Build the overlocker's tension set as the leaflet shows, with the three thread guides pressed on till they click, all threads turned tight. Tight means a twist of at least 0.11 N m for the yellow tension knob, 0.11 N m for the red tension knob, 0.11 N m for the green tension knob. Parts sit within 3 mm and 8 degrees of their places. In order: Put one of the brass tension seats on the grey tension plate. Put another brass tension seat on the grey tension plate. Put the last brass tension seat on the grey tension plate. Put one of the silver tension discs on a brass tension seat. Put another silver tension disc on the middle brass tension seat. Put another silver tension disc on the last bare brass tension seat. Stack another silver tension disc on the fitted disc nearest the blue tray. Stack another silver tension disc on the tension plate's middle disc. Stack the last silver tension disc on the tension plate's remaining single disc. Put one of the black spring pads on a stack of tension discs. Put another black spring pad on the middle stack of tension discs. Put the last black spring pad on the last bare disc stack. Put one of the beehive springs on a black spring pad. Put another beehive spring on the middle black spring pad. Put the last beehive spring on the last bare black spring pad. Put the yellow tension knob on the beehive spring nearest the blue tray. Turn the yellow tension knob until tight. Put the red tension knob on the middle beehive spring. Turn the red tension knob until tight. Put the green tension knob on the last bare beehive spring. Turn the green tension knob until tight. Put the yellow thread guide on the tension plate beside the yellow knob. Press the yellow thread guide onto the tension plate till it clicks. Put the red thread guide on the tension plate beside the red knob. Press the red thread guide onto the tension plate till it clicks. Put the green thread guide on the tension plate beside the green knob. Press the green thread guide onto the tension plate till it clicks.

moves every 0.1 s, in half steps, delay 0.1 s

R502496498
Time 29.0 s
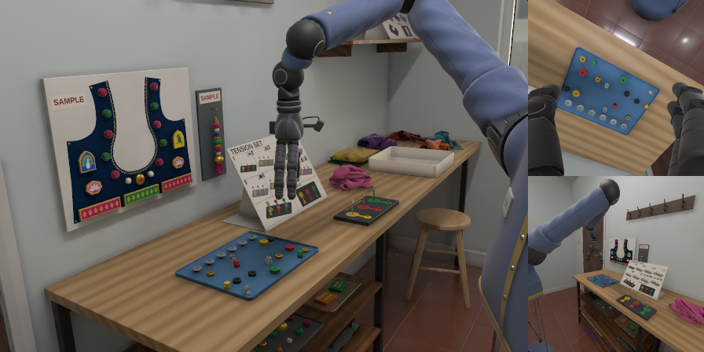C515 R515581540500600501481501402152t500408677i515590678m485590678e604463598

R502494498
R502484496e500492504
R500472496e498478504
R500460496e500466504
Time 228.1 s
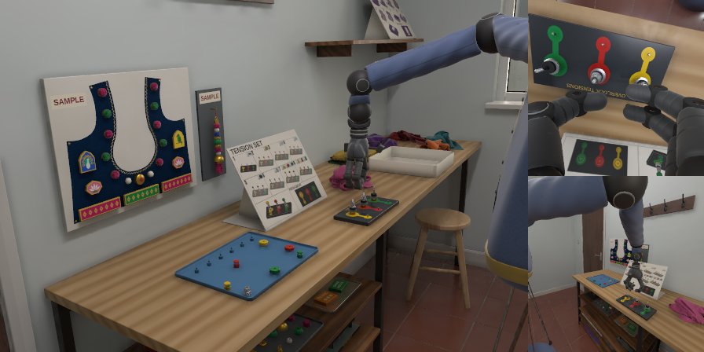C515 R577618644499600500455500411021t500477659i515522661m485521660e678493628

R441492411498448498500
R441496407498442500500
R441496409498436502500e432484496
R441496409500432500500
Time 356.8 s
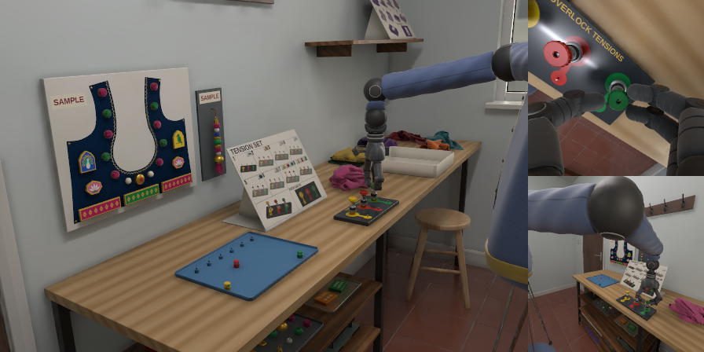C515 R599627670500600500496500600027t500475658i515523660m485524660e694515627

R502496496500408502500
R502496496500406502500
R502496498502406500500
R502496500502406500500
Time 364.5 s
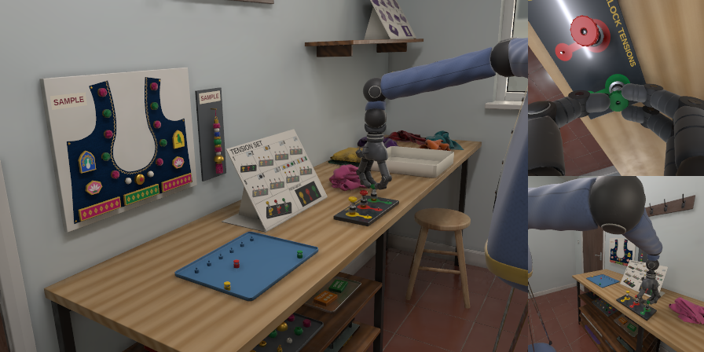C515 R599627670501600500457500590014t500481657i515516659m485519660e693512627

hold
hold
Rt500505498i500496498m500493498
Rt500500499i500499500m500499500
Rt500498500i500501500m500501500
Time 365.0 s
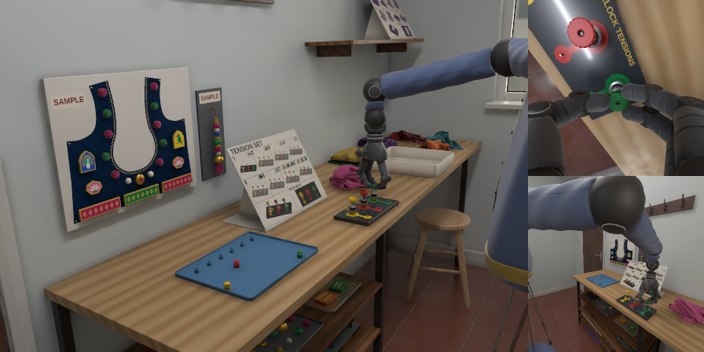C515 R599627670501600500459501591014t500481657i515516660m485519660e692512627

Rt500497500i500502500m500503500
Rt500497500i500503499m500504499
R502498496t500496500i500503500m500504500
Ri500503500
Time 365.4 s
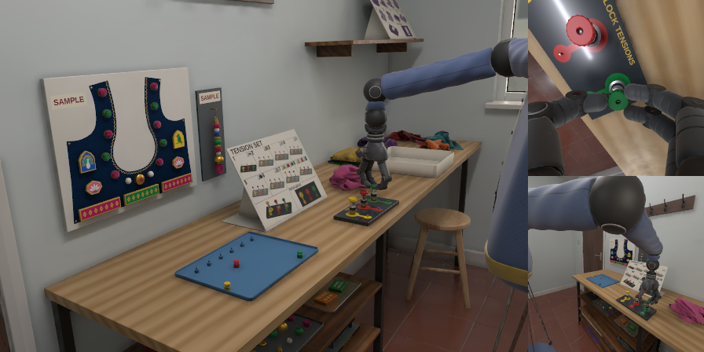C515 R599628670501600500460501591021t500477657i515520660m485522660e693512627

Rt500499500i500502500m500501500
hold
Ri500500499
R498488498
R500474498e498488502
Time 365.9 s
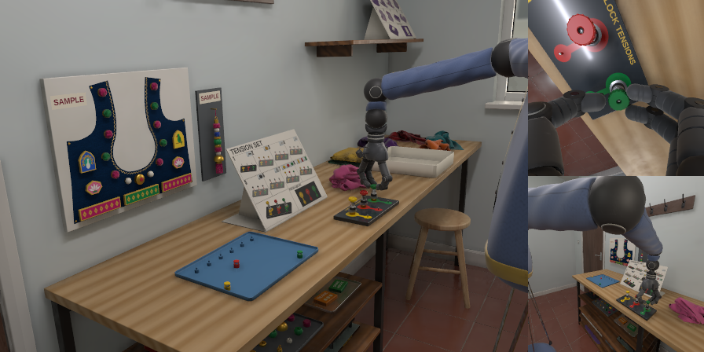C515 R599628670500600500460501591025t500475657i515523660m485523660e693512627

R497462494e498472502
R491458487500496500500t500500501i500501501e496466502
R480462474500488500500t500499501i500502501e488462501
R467472457500484500500t500499501e478472504
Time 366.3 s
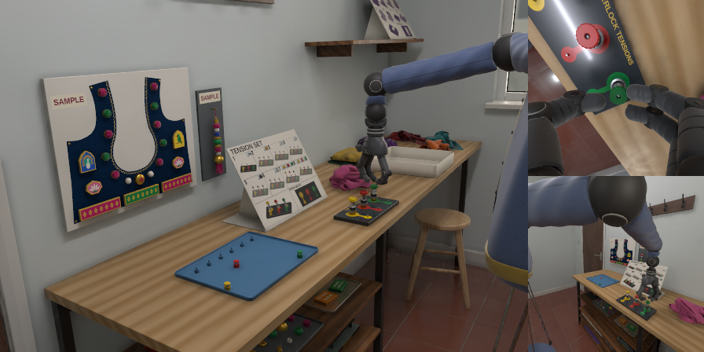C515 R598621669500600500459500591025t500476657i515522659m485523660e693506627

R453480440500478500500e467490505
R442486427500472500500e459494507
R436494419500466500500e453498506
R433492416500462500500e445480506
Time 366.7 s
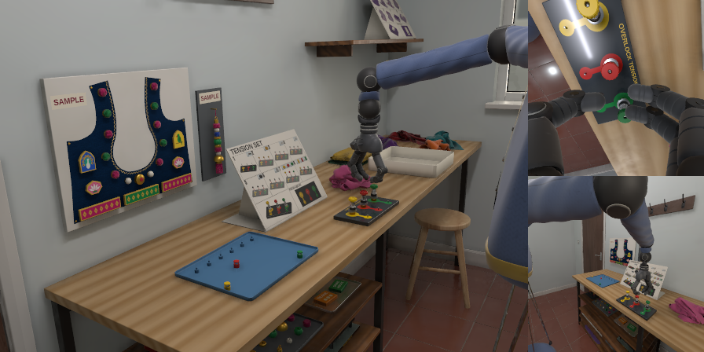C515 R588617657500600500444500583026t500475658i515524660m485523660e688502628

R433496414500458500500e435474505
R433494414498456500500e434474503
R433496414498454500500e436488503
R433496414498450500500e436498503
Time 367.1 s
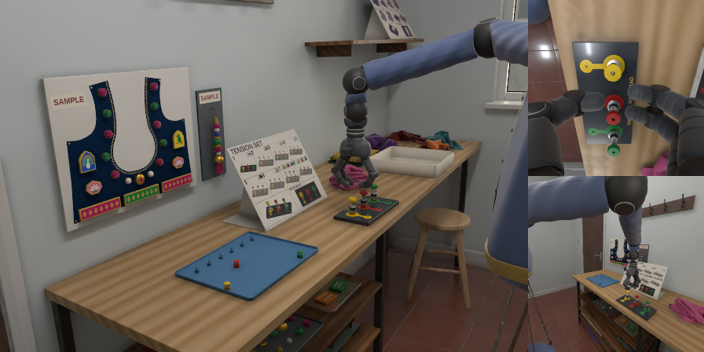C515 R573617639500600500421500561026t500475658i515524660m485523660e674496628

R433496414498448502500e432494500
R435500414500448500500e428494498
R433496416500446500500e420490493
R431496416498444500500e418490491
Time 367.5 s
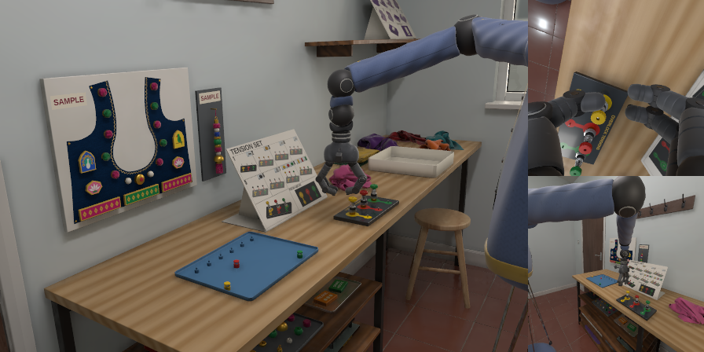C515 R558617621500600501403500526026t500475658i515524660m485523660e659494628

R433496414498442502500e423494490
R433496414500442502500e421496487
R433498414500442500500e413494483
R433498414498442500500e411492479
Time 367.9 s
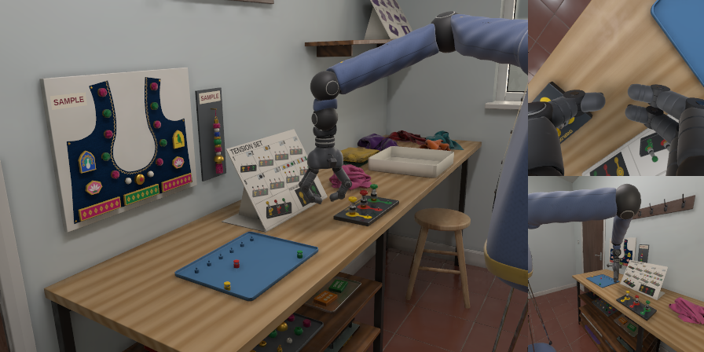C515 R543617602500600500402500482026t500475658i515524660m485523660e640491626

R433496416498440500500e412494475
R433496416500440502500e412494471
R433498414500442502500e416490469
R433496416500442500500
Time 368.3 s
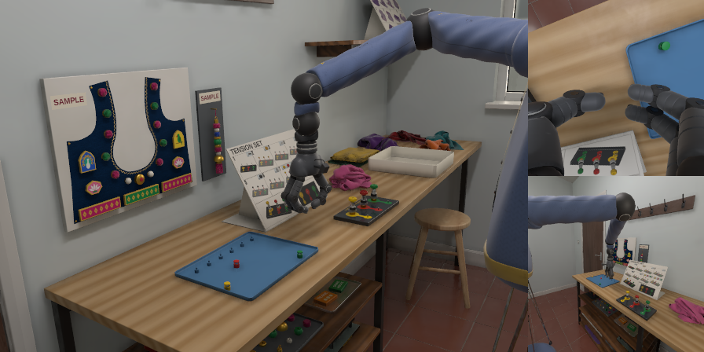C515 R528617584500600500420500440026t500475658i515524660m485523660e620488620

R433496416500442500500
R433498414500444502500
R433498414500444502500e416494453
R433496416500446500500e414490447
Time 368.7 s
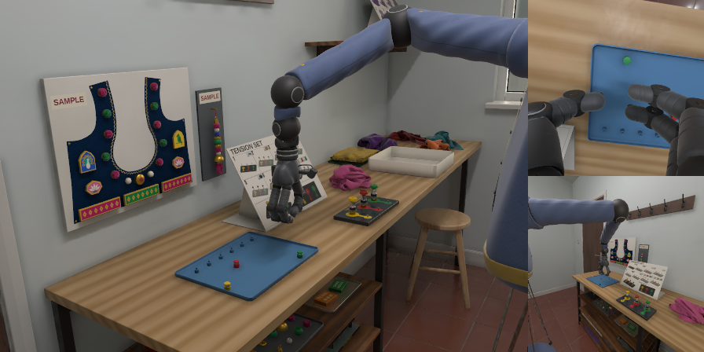C515 R513617566500600500453500412026t500475658i515524660m485523660e600487611

R433496416500448500500
R433498414498450500500e426512450
R433498414498452502500
R433500416500454502500
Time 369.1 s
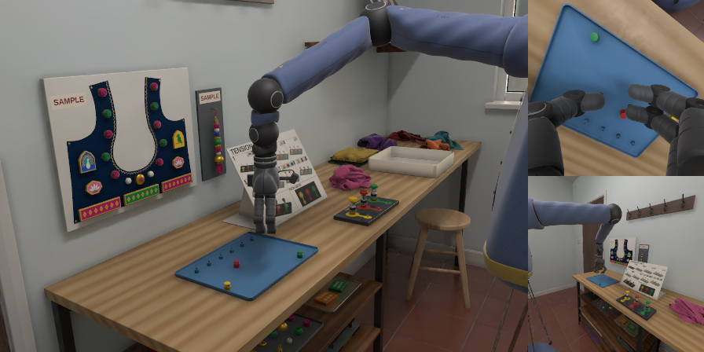C515 R498617547501600500492500400026t500475658i515524660m485523660e581485598

R433502416500456502500
R433508414500458502500e426506428
R436518421502464502500e430508426
R442528427500468502500
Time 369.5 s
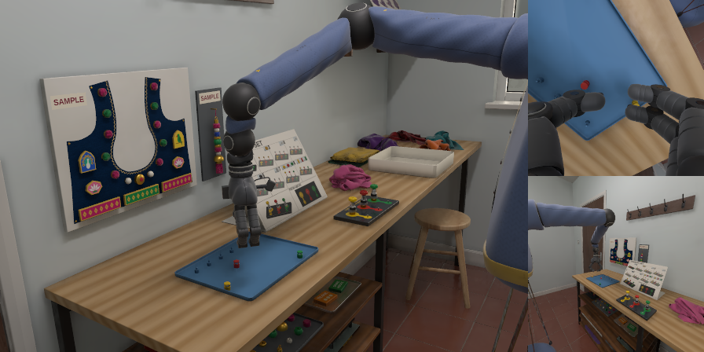C515 R483618529500600500526499404026t500475658i515524660m485523660e564486583

R453538438500474502500
R469544457500480502500
R482540474500486502500
R491532489500492502500
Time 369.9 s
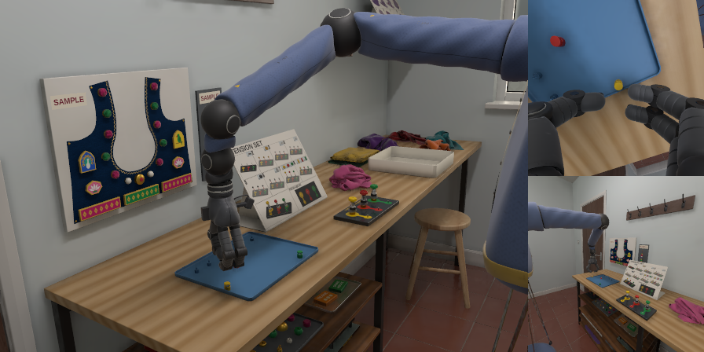C515 R472627516500600500546500411026t500475658i515524660m485523660e553491570

R498520494500496500500
hold
hold
hold
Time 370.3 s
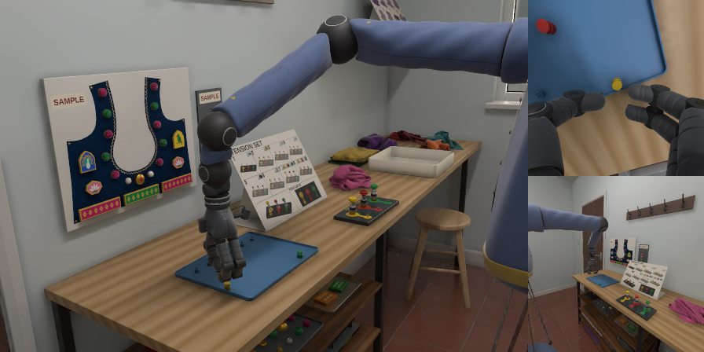C515 R471632515501600500549499413026t500475658i515524660m485523660e551495568

R502518498t500501500
R504538498t500504499i500497499m500497499
R504540496502498502500t500503500i500497500m500497500e493526493
R502530496t500502499i500498499m500498499e493518491
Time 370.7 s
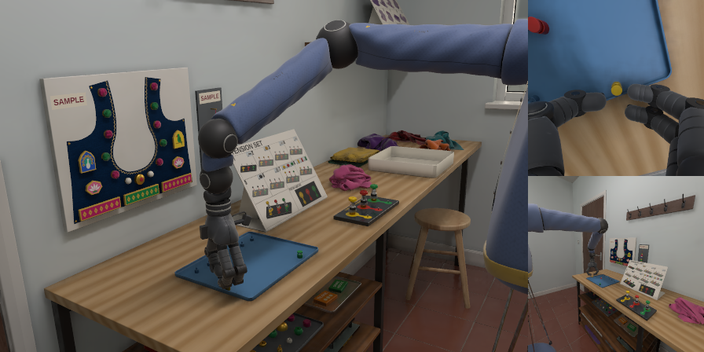C515 R471636515501600500549499413025t500476658i515523660m485523660e550498568

R500514496500500500500t500507498i500495498m500495498
R500504498t500500501i500499500m500499500
Rt500504499i500496499m500496499
Rt500499501i500500501m500500501
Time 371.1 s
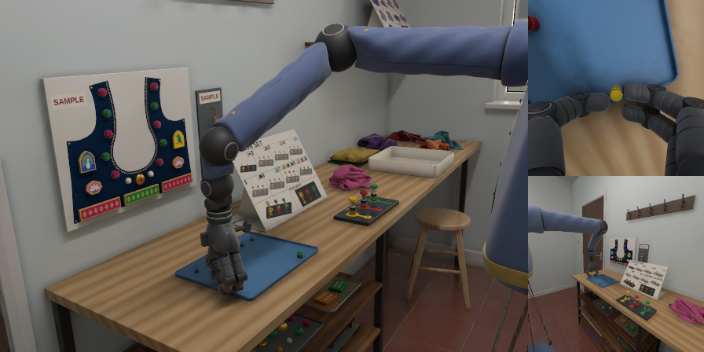C515 R471640515500600500550500413015t500481657i515519658m485519658e550500567

Rt500505498i500496499m500496499
Rt500498502i500501502m500502502
hold
hold
R502498500m500501500
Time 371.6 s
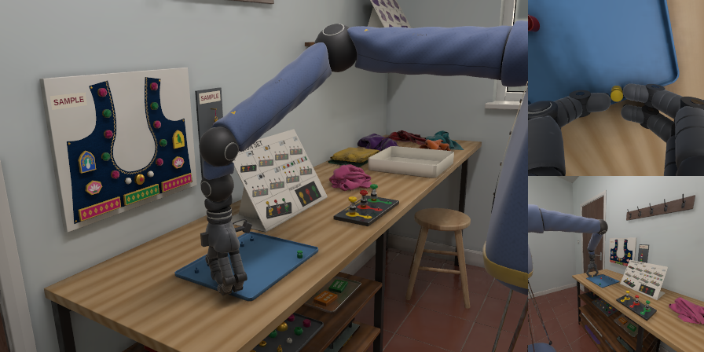C515 R471640515500600500550500413015t500481658i515518660m485519660e550500567

Rt500499500
R500498498
hold
Rt500505500i500495500m500495500
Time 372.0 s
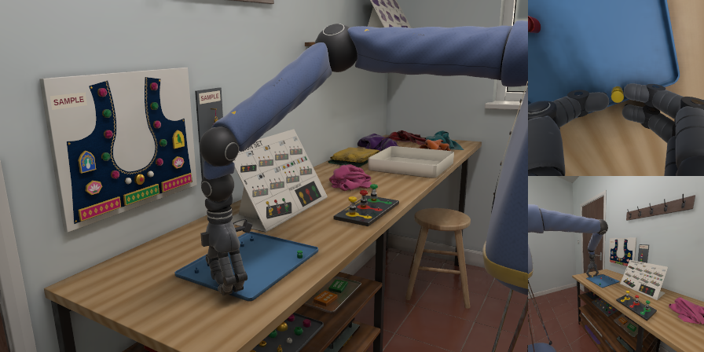C515 R471640515500600500550500413017t500479659i515519660m485519660e550500567

hold
Rt500505500i500495500m500495500
Rt500499500i500499500m500495500
Rm500495500
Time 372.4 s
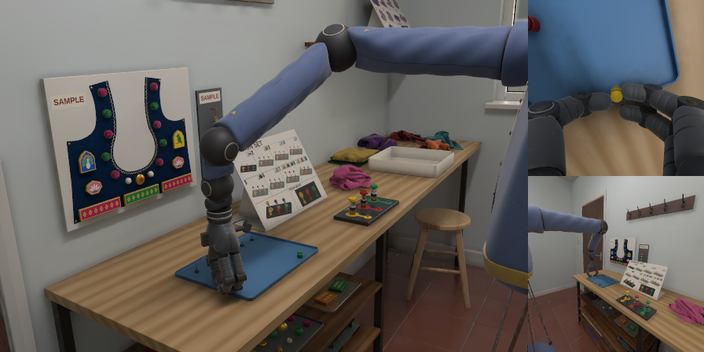C515 R471640515500600500550500413010t500483659i515516661m485516660e550500567

Rm500495500
Rm500495500
Rt500501500i500498499m500500499
Rt500503499i500497499m500500499
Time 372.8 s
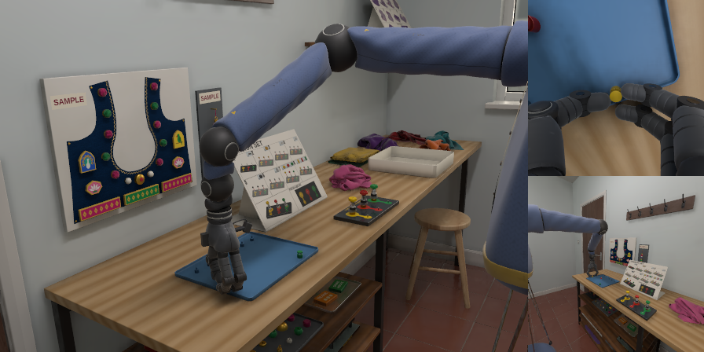C515 R471640515500600500550500413008t500481659i515515661m485509660e550500567

Ri500498499m500501499
R500492498i500498499
R500480498i500497499
R502466498m500499500
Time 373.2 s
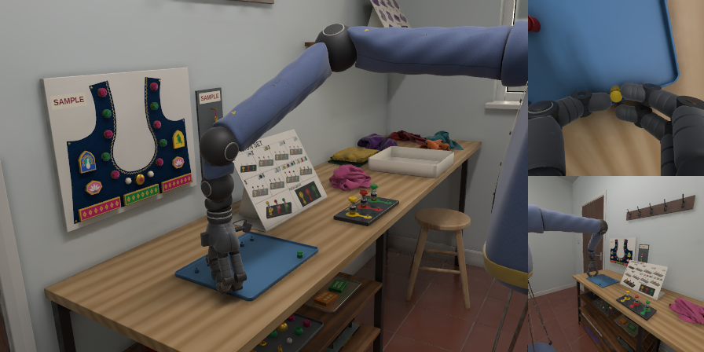C515 R471640515500600500550500413007t500483658i515515660m485510659e550500567

R504454498500502500500
R509444507500506500500
R522436522500508500500
R541440539500512500500e540460545
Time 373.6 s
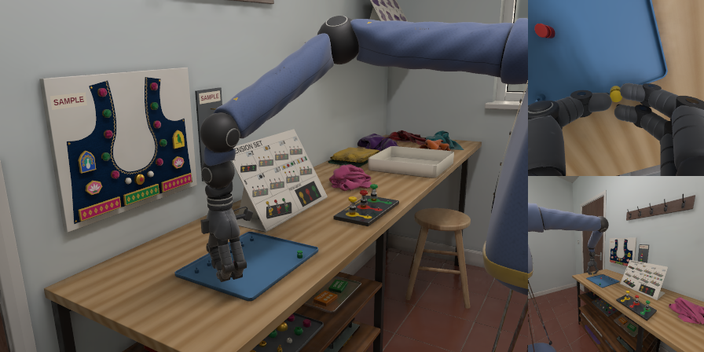C515 R472631516500600500548500412006t500483658i515514660m485509659e552494570

R560454555500516500500e555466561
R571468568500518498500t500502499e565480570
R576484574500518498500e570490572
R576492576500520498500t500503499e573496570
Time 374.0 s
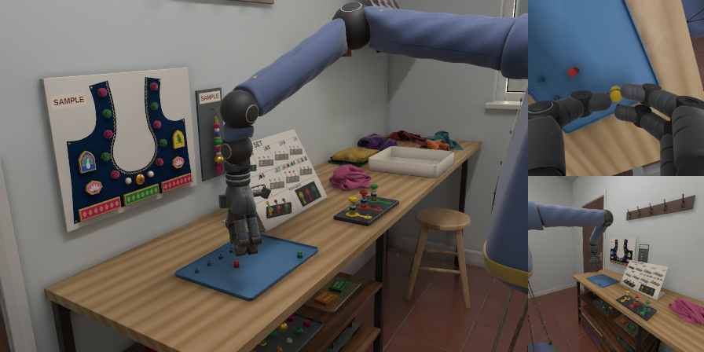C515 R484621528499600500538500407006t500483658i515514660m485509659e564486583

R576496574500522498500e575502568
R576498574500524498500e579504567
R576498574500526498500i500496498e581504563
R576498574500526498500e583504559
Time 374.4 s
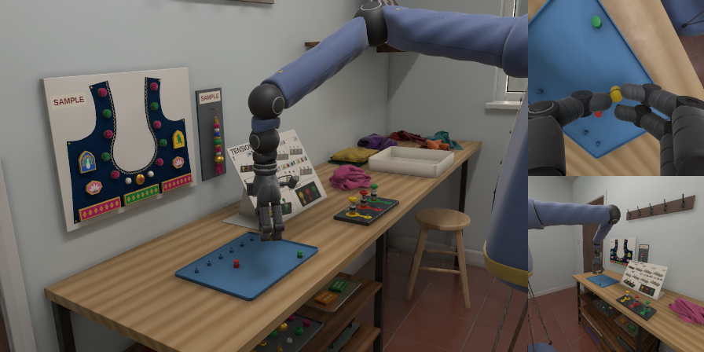C515 R501620545499600500522500402005t500484658i515515661m485509659e582485599

R576498574500526498500e586502555
R578498575500526498500e588502551
R578498575500526500500e590506548
R576498574500528500500e595508546
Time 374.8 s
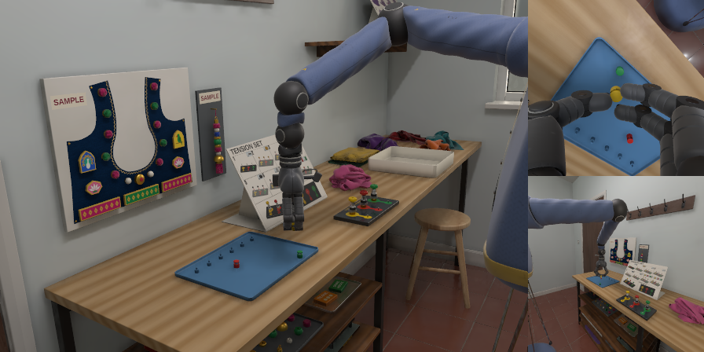C515 R518620562500600500502500400005t500484658i515515661m485509659e601485611

R576496574500528498500e591510540
R576496576502526498500e593508536
R576498574502526498500e594508532
R576498574500526500500e598506528
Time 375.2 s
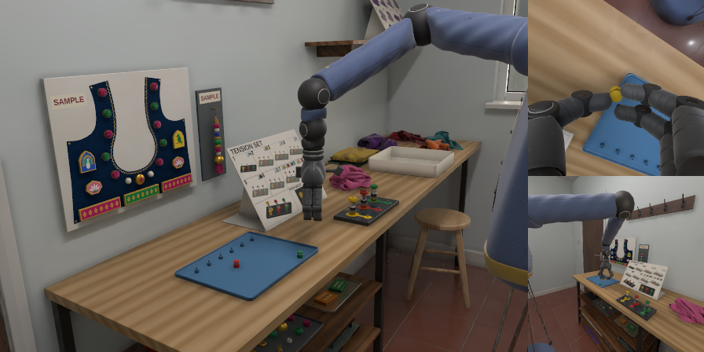C515 R533620577499600500483499401005t500484658i515515661m485509659e623486620

R576498574500524500500
R576498574500524498500
R576498574502524498500e593510516
R576496574502522498500e593506512
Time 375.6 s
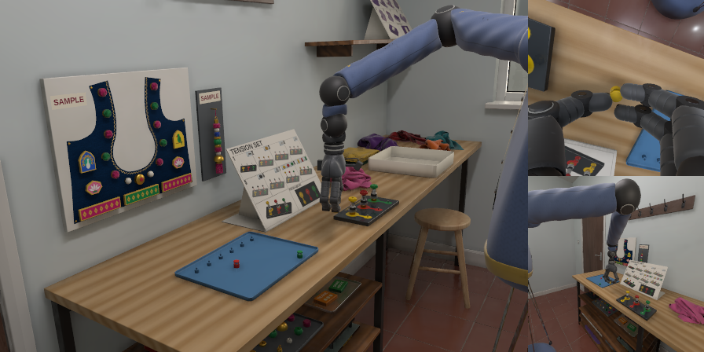C515 R552620597499600499462499407005t500484658i515515661m485509659e645487626

R576496574500520498500e592508508
R574498572500518500500e592514506
R571496570502516500500e584510501
R563498563502514498500
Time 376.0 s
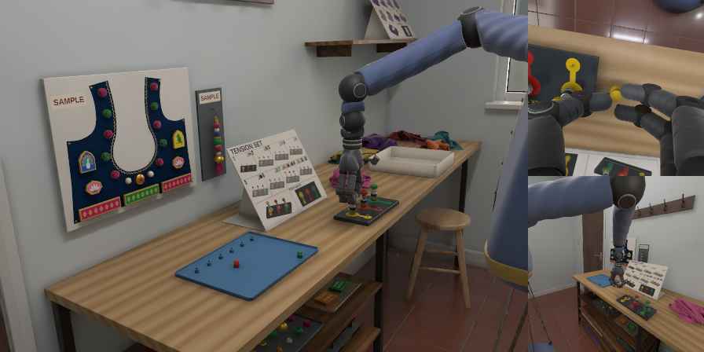C515 R569620614499600499448499414005t500484658i515515661m485509659e666489628

R552500550502510498500
R539500537502508500500
R526506524
R515506513500502498500
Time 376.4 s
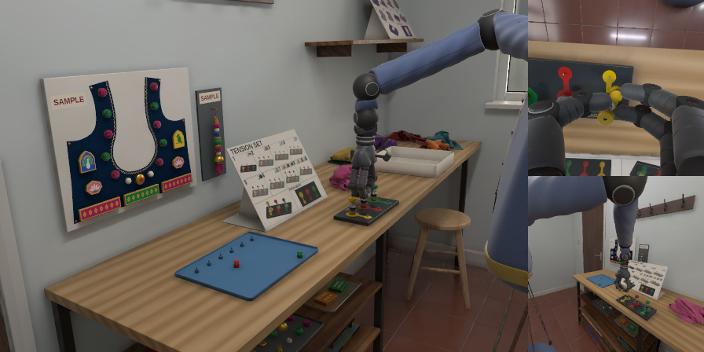C515 R581621626499600500441499419005t500484658i515515661m485509659e680491627

hold
hold
R500496496
hold
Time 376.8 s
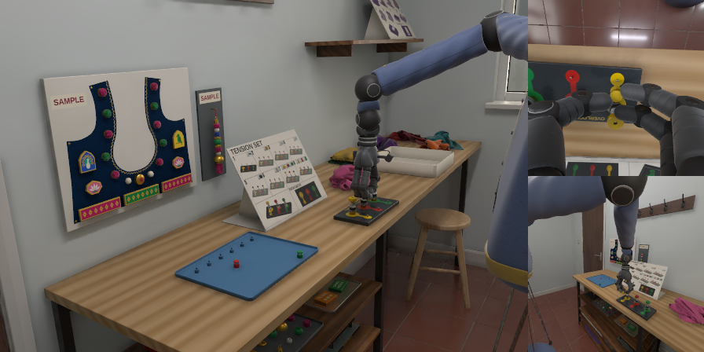C515 R583622628500600500441500420005t500484658i515515661m485509659e681492627

hold
R498512496
R494530496
R494542496e496540506
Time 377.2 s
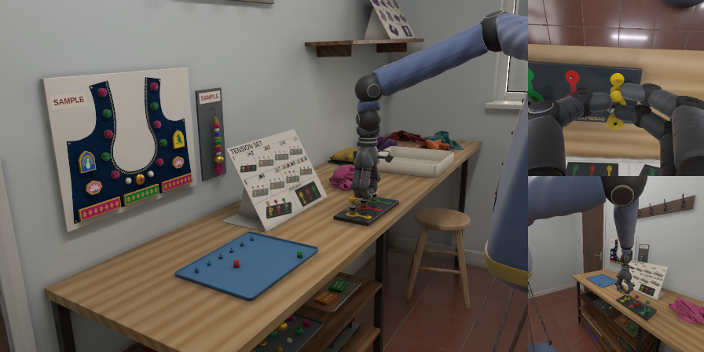C515 R583623628500600500441500420005t500484658i515515661m485509659e681492627

R498546496
R502540496
R500526496502500502500
R500514496
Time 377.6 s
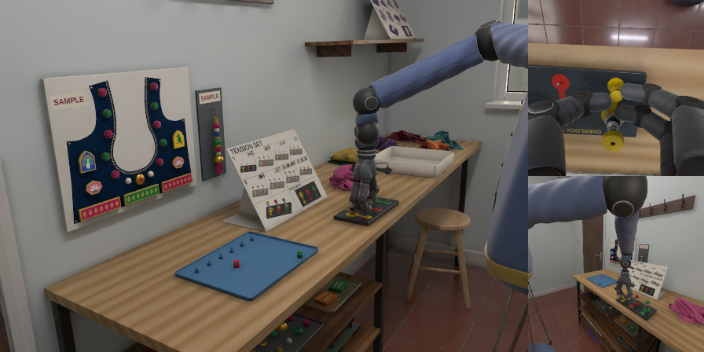C515 R582633628501600500441500420005t500484658i515515661m485509659e678499628

R502508498
R500506498
R500506498
R500506498
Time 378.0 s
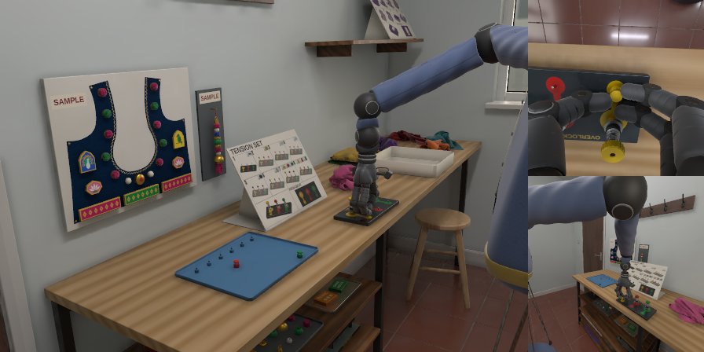C515 R582636627500600500441500420005t500484658i515515661m485509659e678501629

R500506496
hold
hold
hold
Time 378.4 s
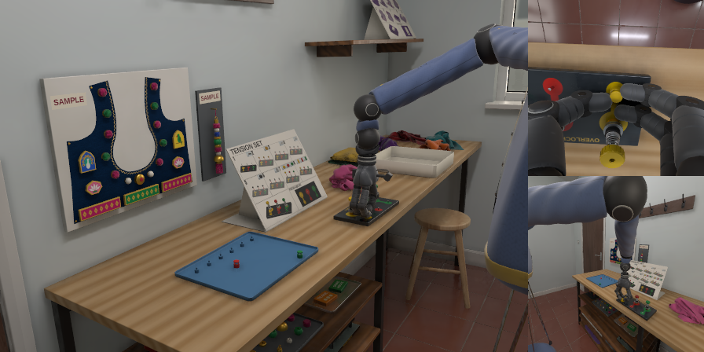C515 R582638627500600500441500420005t500484658i515514660m485509659e678501629

Rt500501500i500498499
Rt500500501i500499500
Rt500498500i500502500m500502500
Rt500497500i500503500m500503500
Rt500496499i500504500m500505500
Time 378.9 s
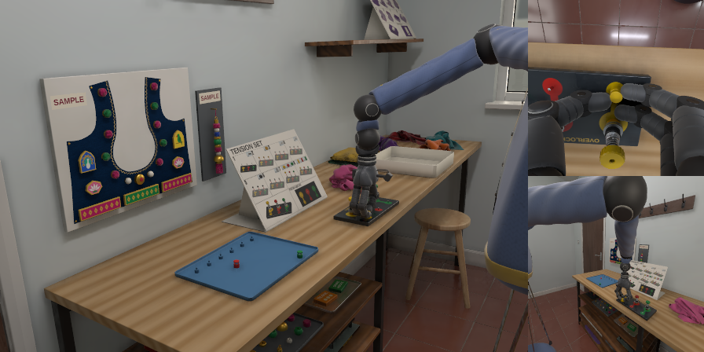C515 R582638627500600500441500420007t500483659i515515660m485509659e678502629

Rt500496500i500504500m500508500
Rt500498500m500508501
R500496498i500501500
hold
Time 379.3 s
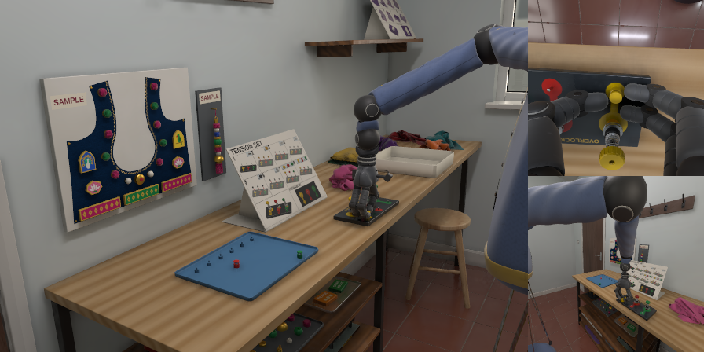C515 R582638627500600500441500420018t500478658i515520660m485518659e678502629

hold
R500492496
R500482496
R500476498
R500474498
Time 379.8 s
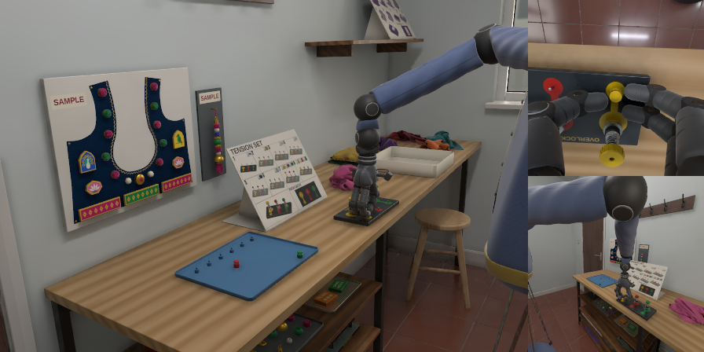C515 R582637627500600500441500420018t500478658i515520660m485519660e678501629

R498478494
R497488486
R496496480
R496498480
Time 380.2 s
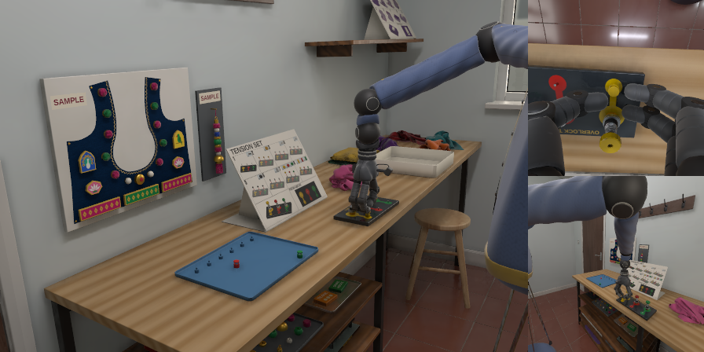C515 R582633626499600500440500420018t500478658i515520660m485519660e679500628

R497502484
R499504490
R500506496
R500508498
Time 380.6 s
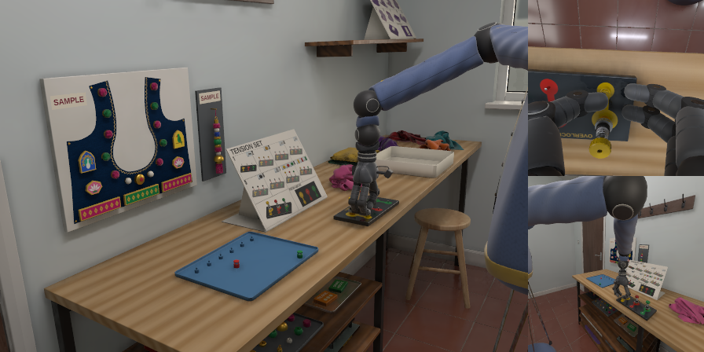C515 R581634623500600500440500420018t500478658i515520660m485519660e678501629

R500508496
R500512496
R500514496t500500502
R500518496t500500503
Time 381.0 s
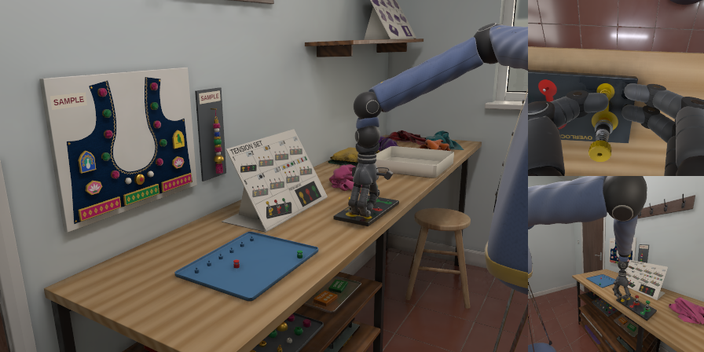C515 R581635624500600501440501420018t500479656i515520660m485519660e677501629

R500520494t500500504
R498522494t500500505
Rt500499506e502522500
R499522492t500499507e508532503
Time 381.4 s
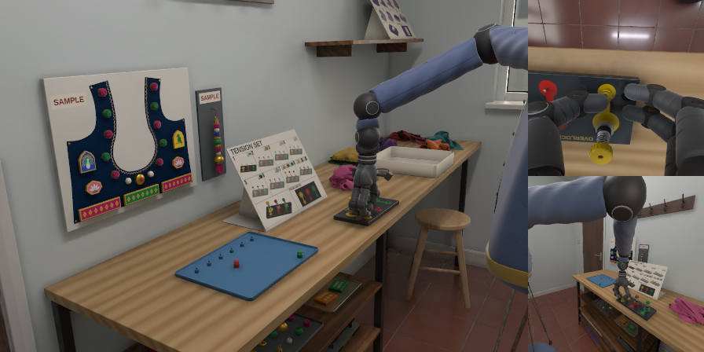C515 R581636624500600502440501420017t500480655i515520660m485519660e677502629

R499518492t500499508e510530501
R499510492t500499508e508512501
R499500492t500498508
R498492494t500498507
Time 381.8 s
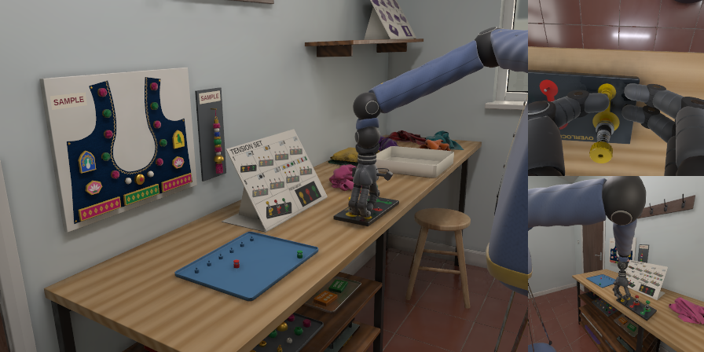C515 R581635624500600502440502420017t500480657i515520660m485519660e678504629

R500488498
R503490508
R507494517t500499501
R507498517t500499499
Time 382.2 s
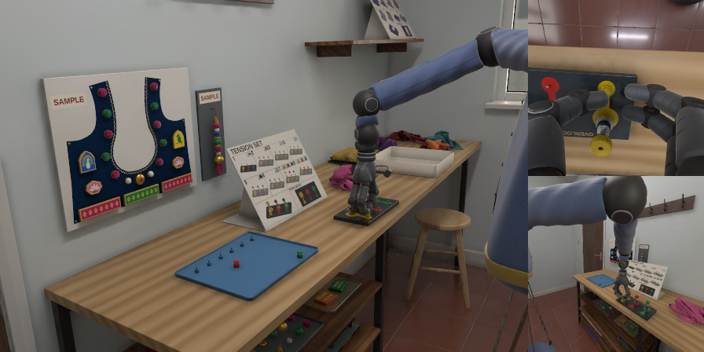C515 R581633624500600501441500420018t500479663i515520660m485519660e679504629

R503506512t500499498
R500514504t500501496
R500518498
R500518496t500501497
